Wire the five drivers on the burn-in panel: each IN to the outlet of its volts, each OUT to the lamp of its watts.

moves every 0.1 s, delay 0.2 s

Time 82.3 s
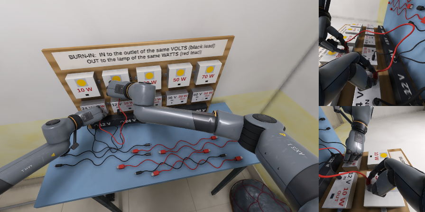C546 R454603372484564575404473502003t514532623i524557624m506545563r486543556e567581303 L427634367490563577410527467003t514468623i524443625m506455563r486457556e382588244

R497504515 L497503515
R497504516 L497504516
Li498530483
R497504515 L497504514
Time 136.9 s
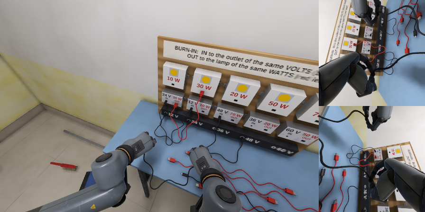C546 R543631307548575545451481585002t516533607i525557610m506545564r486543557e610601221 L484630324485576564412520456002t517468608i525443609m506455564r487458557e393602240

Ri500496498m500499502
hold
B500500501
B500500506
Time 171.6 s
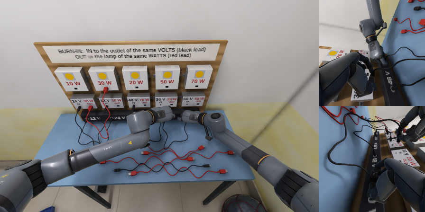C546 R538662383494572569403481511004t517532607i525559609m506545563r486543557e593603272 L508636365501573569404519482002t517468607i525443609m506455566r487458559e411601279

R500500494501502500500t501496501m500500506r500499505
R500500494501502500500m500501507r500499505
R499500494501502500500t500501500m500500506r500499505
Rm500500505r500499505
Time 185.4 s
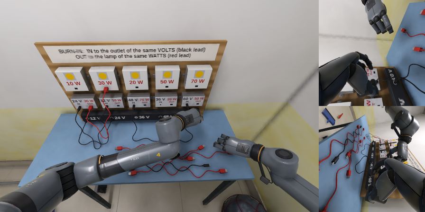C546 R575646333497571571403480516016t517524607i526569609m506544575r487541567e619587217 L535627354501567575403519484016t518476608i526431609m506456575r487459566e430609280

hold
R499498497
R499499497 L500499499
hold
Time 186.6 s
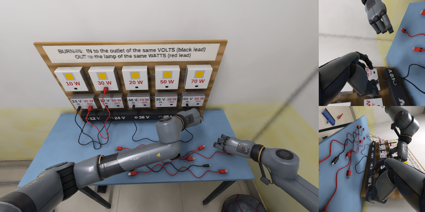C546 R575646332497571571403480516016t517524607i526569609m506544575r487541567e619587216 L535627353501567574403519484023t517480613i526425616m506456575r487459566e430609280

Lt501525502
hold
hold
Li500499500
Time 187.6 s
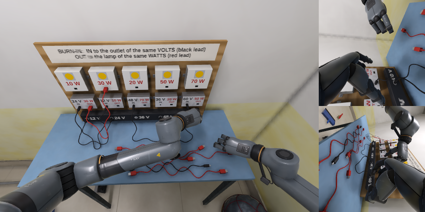C546 R575646332497571571403480516016t517524607i526569609m506544575r487541567e619587217 L535627353501567575403519484071t517513622i529395624m506456575r487459566e430609280

Rt500470513i503529512
Rt500472506i502522504
Ri501511500
Ri500506498
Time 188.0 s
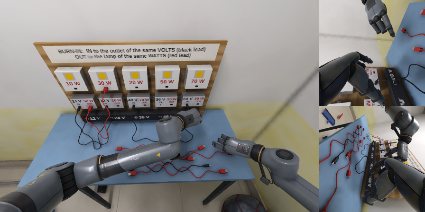C546 R575646332497571571403480516054t517500623i528597625m506544575r487541567e619587216 L535627353501567575403519484071t517513622i529395624m506456575r487459566e430609280

Rt500496499
hold
hold
hold
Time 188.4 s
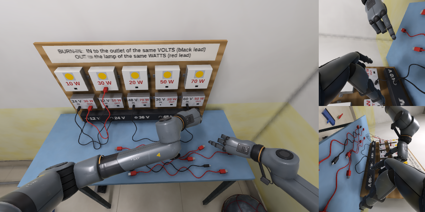C546 R575646332497571571403480516069t517488622i529602625m506544575r487541567e619587216 L535627353501567575403519484071t517513622i529395624m506456575r487459566e430609280

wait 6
R499497505500507500500t500510502i500499500 L503495489500492500500t500491502i500502501
R497493510500514501500t500516502i499494500 L506488479499485499500t499486501i499508501
R498490513500518501500t500518502i499491500 L509479474499482499500t500483501i499511501e529513489
R499489515499518501500t500513500i499492499 L509474474499482499500t500488500i499511500e529504499
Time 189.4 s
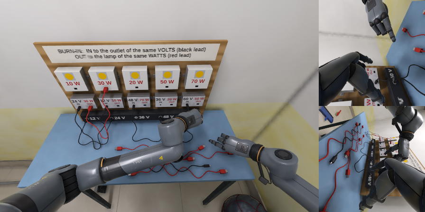C546 R575645334504571570406479526059t517495623i528598626m506544575r487541567e620586217 L536624349494567574405520474061t517505624i529398625m506456575r487459566e435612277

R499490517499518501500t500512500i499492499 L500477479499481499500t500488500i499511500e520499504
R501492519500517500500t500514500i499490500 L487486486500481499500t500487500i499512500e512501500
R505496518500518500500t500514500i499489500 L476501492500481499500t500488500i499512500e503506491
R508499516500518500500t500510500i499489500 L470515495499482499500t500490500i499512500
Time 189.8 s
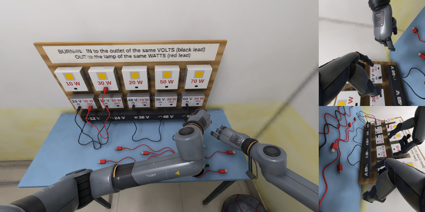C546 R575641341521572566416478550036t517512624i527586625m506544575r487541567e624579226 L535615340476568569416521449037t517488624i527414625m506456575r487459566e443614277

R511505510500518500500t500507500i499489500 L468521497499482499500t500492500i499512500
R512511504499518501500t500495500i500497500 L469524497499482499500t500494500i499511500
R512514500499518501500t500503499i499493499m500500499r500500499e495513505 L470525498499482499500t500501499i500504499
R512515498500518500500t500500499i500496500m500500499r500499500e493516503 L470526499499482499500t501489497i499514496m500500498r500500498
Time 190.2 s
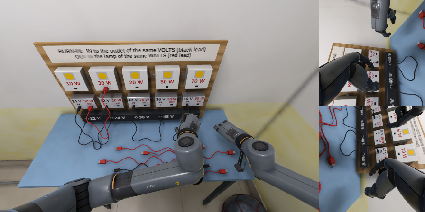C546 R580643346538573558433478571020t517522624i526573625m506544575r487541567e625579233 L521623338460570559433522429019t517478624i526429625m506456575r487459566e441617270

R510515497500517500500t500504500i500495500m500499500 L471527499499482499500t500498500i500502500m500500501r500500501
R509516496499517500500t500501500m500500501r500500501 L472527498499482500500t500493499i499507499m500500499r500500499
R509516495499518500500t500509499i499491498m500500499r500501499 L472527498499482500500t499504502i500495502m500500501r500500501
R509515494499518501500t500501500i500499500m500501500r500501500 L472528499499482499500t500496499i500504499
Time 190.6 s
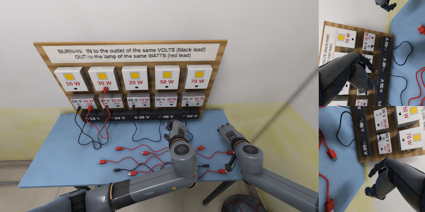C546 R585650344551573545454479586017t517523623i525569625m506543575r487540567e621586234 L508635337447572545455522413010t517473623i525436624m506456575r487460566e440620263

R509515494500518501500t500502500i500496499 L473529499499482499500t500503501i501496501e502504492
R509516494500518500500t500498501i500504501m500500501 L474529498499482499500e503503493
R508516494499518500500r500499500 L474529498499482499500
R508514494499517500500 L476530499499482499500
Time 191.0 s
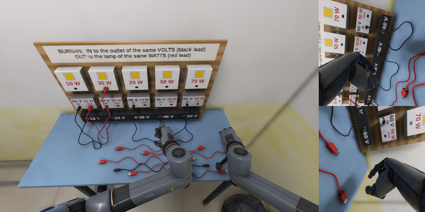C546 R590657341560575530479479595012t517526623i525565624m506544575r487541566e615596234 L496647336438573529480521404012t517474623i525434624m506456575r487460566e441622259

R508514493499518500500 L479529499499482499500
R507512494500518500500 L483526499500482499500
R505510496500517500500e483516509 L488522500499482499500
R504507498499516500500e484513511 L493518501499484498500
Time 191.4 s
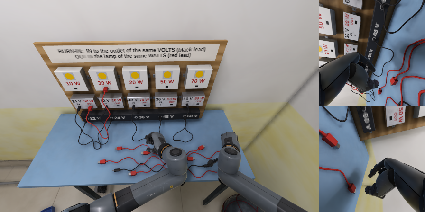C546 R593663338565575512505480598014t517525624i525568625m506544575r487540566e608604235 L487660335434575511507520402014t517475624i525433625m506456575r487460567e446623256

R502504499499511500500e490508508 L497510501500490499500
Re496504503
hold
hold
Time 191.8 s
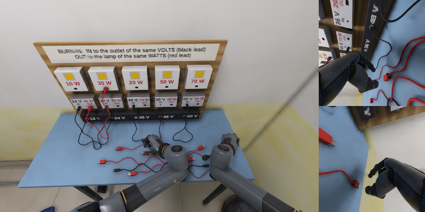C546 R594665337566575501521481596014t517525624i525568625m506544575r487540566e603608238 L484665334434575499523519405014t517475624i525433625m506456575r487460567e451622257

hold
hold
R500501501 L500501501
R500501502 L500501502
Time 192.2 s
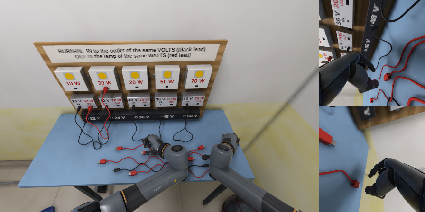C546 R594665337566575501521481596014t517525624i525568625m506544575r487540566e603608238 L485665335434575500523520405014t517475624i525433625m506456575r487460567e451622257

hold
hold
R500502500 L500503500
R502514498 L500513499499500500500
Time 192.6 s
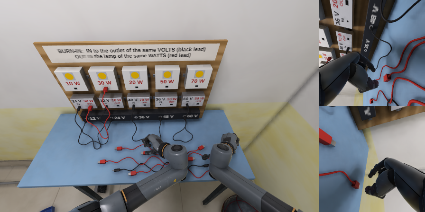C546 R594665337566575501521481596014t517525624i525568625m506544575r487540566e603608239 L485665335434575500523519405014t517475624i525433625m506456575r487460567e451622257

R503526497 L499523499499501500500
R502527497 L499524499499501500500
R500519499 L499518499
R499513500500500501500 L500512500
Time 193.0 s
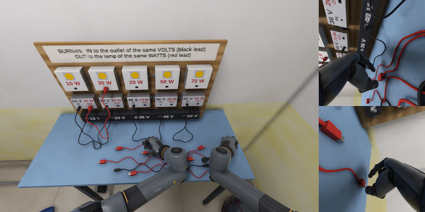C546 R595673336566575501521481596014t517525624i525568625m506544575r487540566e601610239 L484673335434575499522518404014t517475624i525433625m506456575r487460567e452622257

R500508500 L500509500
R501505500
R502505500 L499504500
Rt503498500
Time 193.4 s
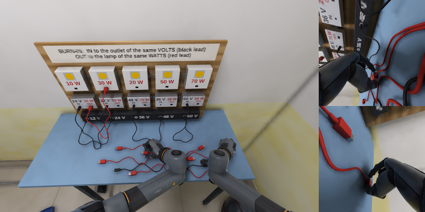C546 R595677337565576501521481596013t514526623i525568625m506544575r487540566e600611240 L485676335434575499522518404013t515474623i525433625m506456575r487460567e454622258

Rt504498501 Lt503502501
Rt504502501i500497500 Lt503498500i500502500
R502504500t503504501i499494500 Lt502495500i499504500
Rt503505500
Rt503506500i499494500 Li500504500
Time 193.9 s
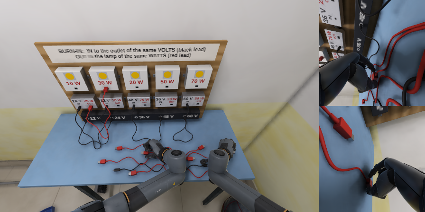C546 R595676337565576501521481596012t514527624i525566625m506544575r487540566e600611240 L485676335434575499522518404012t515473623i525434625m506456575r487460567e454622258

Rt503506500i499493500 Lt502496500i500504500
Rt502505500i499493500 Li500505500
Rt502505499i499494498 Lt502496500i500505500
Rt503514496i499486494m500500497r500501498 Lt502497499i500505498
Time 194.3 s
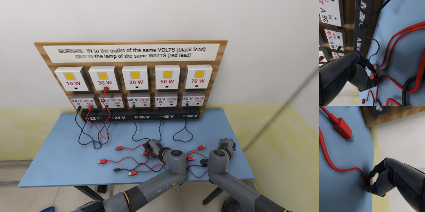C546 R595676337565576501521480596005t515531624i525561626m506544575r487540566e600611240 L485676335434575500522519404006t515469623i525438625m506456575r487460567e454622258

Rt504523491i498477489r500500497 Lt502487496i499514494m500500497r500500498
Rt504524491i498474488m500500497r500500497 Lt503479492i498522490r500500497
Ri498474488m500500497r500500497 Lt503478492i498523490m500500497
R502503498m500500497r500500497 L499502499t504479492i498523490m500500497r500500497
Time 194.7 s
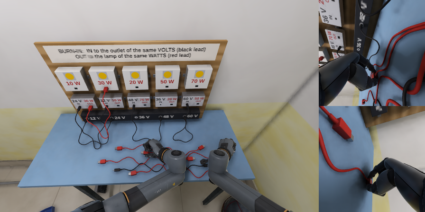C546 R595676337565576502521480596002t514534623i525560625m506544573r487540564e600611240 L485676335434575500522519404003t515467623i525439624m506456573r487459565e454622258

R502501498t507522492i498474488m500500497r500500497 L499500499t506480493m500500497r500500497
R502496498m500500497r500500497 L499494499m500500497
R501489499 L500488499m500500497r500500497
R500479500t508520493i498477490m500500497r500501497 L500479500t507486496i499516494m500500497
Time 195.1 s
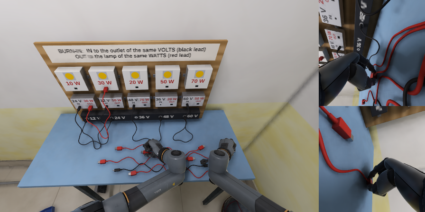C546 R595676337565576501521481596001t512534623i525560625m506544569r487540560e600611239 L484676335434575499522518404001t513466622i525440624m506456569r487459562e453622257

R500475499t507512497i499484494m500500497e508493499 L500475500t506492498i499509497m500500497r500499497
R500483500t507509497i499487495m500500497 L499483500m500500497
Rm500501498r500501499 Lr500499498
Rt505511497m500501498 Lm500499498r500499498
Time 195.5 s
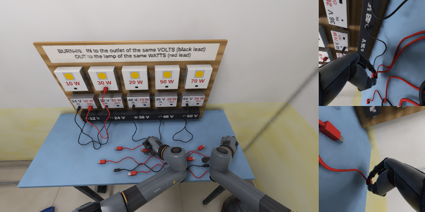C546 R595668336565576501521481596002t514533623i525560625m506544565r487541557e603609238 L485667335435576499522518404003t515467623i525440625m506456566r487459558e451622257

R500500500t503513497r500502499
Lr500499499
R500498500500499500500 L500498500500501500500
R499492499500492500500 L501487500500508500500e485501500
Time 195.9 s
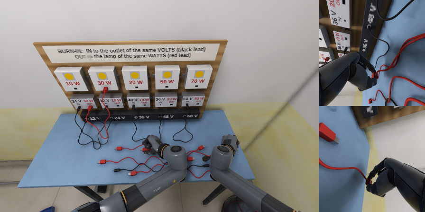C546 R595668336565576501521481596004t515532624i525559625m506545563r486543556e603609238 L484667335434575499522518404004t516468623i525440625m506455563r486458556e451622257

R499485499500485500500 L500476501501515500500
R498478498501481500500t504514496i499487495 L500468504501518499500
R496473498501481500500 L500466508500518499500t502488497i499512496
R493470499501481500500t504516495i499484494e525468490 L500466513500518500500t503486495i499515494
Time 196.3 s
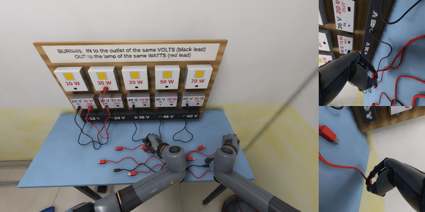C546 R595663336564576510507481598004t515532624i525559625m506545563r486543556e610602233 L484660336435575509508519402004t516468623i525440625m506455563r486457556e442622256

R489469501500481500500t504519494i499482493 L501469517501518500500t503483494i499517493
R483469503500480500500t504521493i498480492 L501474519501519500500t504481494i499519492
R478470505500480500500t505523492i498477490 L500477521501519500500t504479493i498521491
R473471506500481500500t506525490i498475488 L499480521500518499500t505478492i498522490
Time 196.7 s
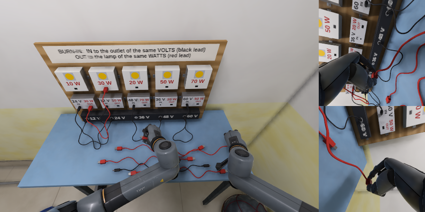C546 R591650337559575529478480595003t515532623i525559625m506545563r486543556e620589230 L485646342441576527481519404003t515467623i525440624m506455563r486457556e432620259

R470471508501481500500 L499482521500518499500e476490511
R467471509501481501500t506522492i498478490 L499485520501518499500t507479492e474488511
R465470511500481501500t507518494i499481492 L498487520501519499500
R465468514500481500500t507515495i499483493 L494490519501519499500
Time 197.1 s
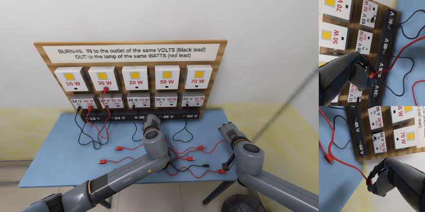C546 R579637341548575546452479585002t513534623i525559625m506545563r486543556e624580233 L485638352451576543455520413002t513466622i525440624m506455563r486457556e422616264

R464466516500481500500t507518494i498481492 L491493517501519499500
R465465519500481500500t507521493i498478491e505477527 L491497516500519499500
R467463522501481501500t507524491i498476489e503475529 L493499516500518499500
R471463526501481501500t507525491i498475488 L494501515501518499500
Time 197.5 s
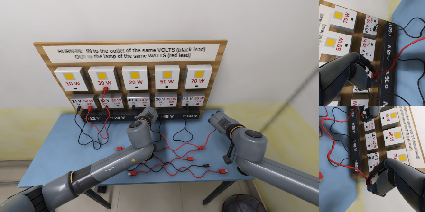C546 R562623347533575557430479568003t514533623i525559625m506545563r486543556e626572243 L484634360465576555433521429002t514466622i525440624m506455563r486457556e410609266

R475466530500481501500 L496501514501519499500
R481471534500480500500 L497501512500519500500
R487477535500480500500 L497500510500518500500
R493486530500482501500 L497500506500517499500
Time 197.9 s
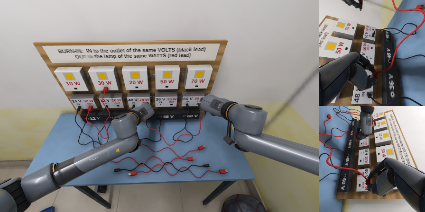C546 R550608359515574565413478545002t513533623i525559625m506545563r486543556e625561257 L482634367482575564416522451002t514466622i525440624m506455563r486457556e401600269

R498493524500484501500 L497500503500516499500
R501497516500489501500 L498500501500511499500
R502497507500495501500 L499500501500505499500
R501500500500499500500t508521493i498478490 Lt507482494i498520492
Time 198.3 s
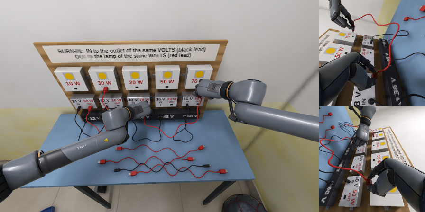C546 R546603371498574567405478521002t513533623i525559625m506545563r486543556e622547267 L482634369498575566406522472002t514466622i525440624m506455563r486457556e394590273

R501500499t508519493i498480491 L500500499t507489497i499513495
R501500500500500500500t508512497i499487495 Lt507492498i499510496
R500500500t507512497i499488495
Lt503491497
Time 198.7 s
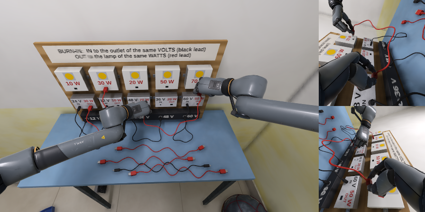C546 R546602372496574567404478519003t514533623i525559625m506545563r486543556e622546268 L482634369500575566406523475003t515467623i525440625m506455563r486457556e394589273

Rt503513496
hold
R500500499
hold
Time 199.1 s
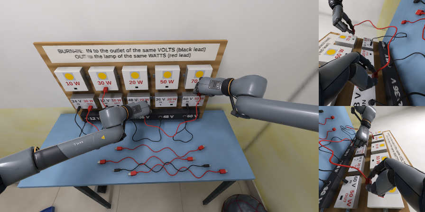C546 R546602372496574567404478519004t516532624i525560625m506545563r486543556e622546267 L482634369500575566406523474005t517468623i525440624m506455563r486457556e394589273

hold
hold
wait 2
R500501510500499500500 L500499509500503504500t501490497i499509497
R501501520500498499500 L500499518501505507500
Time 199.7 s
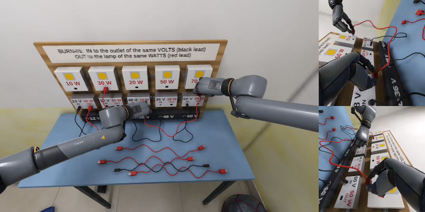C546 R546603372496574567404478519004t516532623i525560625m506545563r486543556e622546267 L482634369500575566406523474005t517468623i525440624m506455563r486457556e394589273

R500500517 L499499516501504505500t501488497i499510497
R500500507 Lt502490498i499509497
Rt502512497 L500499499i499510497
hold
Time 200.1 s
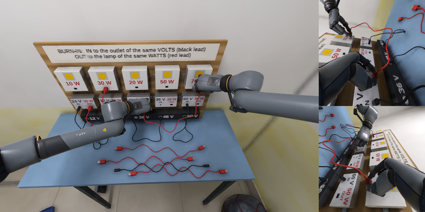C546 R546603377495574567404479517004t516532623i525560625m506545563r486543556e619541272 L482634374499575567403516480004t515467623i525439625m506455563r486457556e395583278

hold
Ri499488496
hold
R501501501
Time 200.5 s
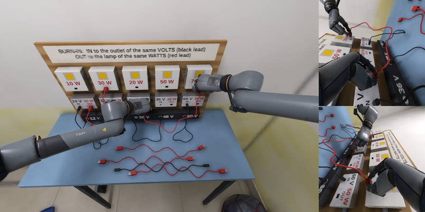C546 R546603378495574567404479517004t515532624i525559625m506545563r486543556e619541273 L482634375499574567404517480004t516468623i525440625m506455563r486457556e395584280

R501500500
L500499499
hold
hold
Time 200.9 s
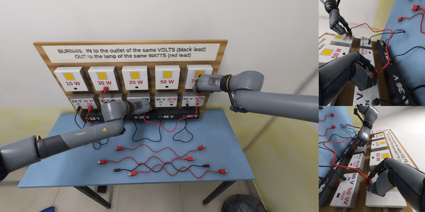C546 R547603378495574567404479517004t515532624i525560625m506545563r486543556e619541273 L482634374499574567404517480004t516468623i525440625m506455563r486457556e395584280

hold
R499499502499501500500 L499500502499498497500
R498499503499502501500 L499500503499497495500
R498499504501501501500 L500501503502498497500
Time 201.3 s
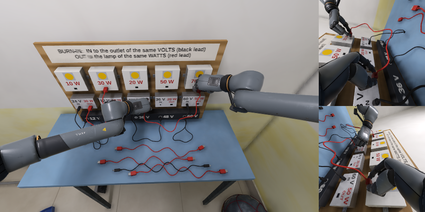C546 R546603378496574567404479518004t515532624i525560625m506545563r486543556e619541273 L482634375499575566404518478004t516468623i525440625m506455563r486457556e395584279

R500501504503500500500 L500501504504499499500
R500501504505500500500 L500501504505500500500
R500502505505500500500t502515496i499486495 L500502505505500500500t502489497i499511496
Rt503518494i499483493 Lt502486496i499513495
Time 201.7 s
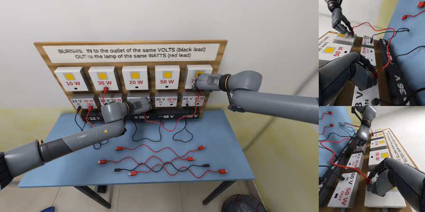C546 R546603380496572569404477518004t515532624i525559625m506545563r486543556e619547273 L482634377500572569405522478004t516468623i525440625m506455563r486457556e397589278

Rt503520493i499481492 Lt502484495i499515494
Rt503522492i498479491 Lt502481494i499517493
Rt504524491i498477489 Lt503479492i499519492
Rt505525491i498476489 Lt503477491i498521490
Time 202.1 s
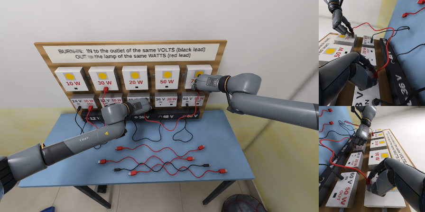C546 R546603380496570571404477517003t514532623i525559625m506545563r486543556e620549273 L482634377500570571405523478003t515468623i525440624m506455563r486457556e397591277

hold
hold
Lt505478492i498521491
hold
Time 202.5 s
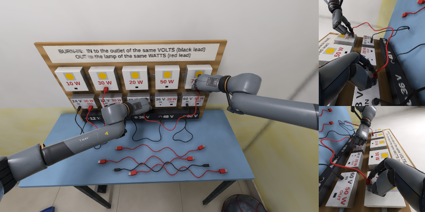C546 R546603380496570571404477517003t514532623i525558625m506545563r486543556e620549273 L482634377500570571405523478003t514467623i525441624m506455563r486457556e397591277

R499501504501500500500t507531487i498472485 L500501504501500501500t506472488i498526487
R499501505502500500500t507532486i498471484 L501501505502500501500t506471487i498527486
R499501506503500500500 L501501506503501500500
R499502508505500500500t507532486 L500501508504501500500
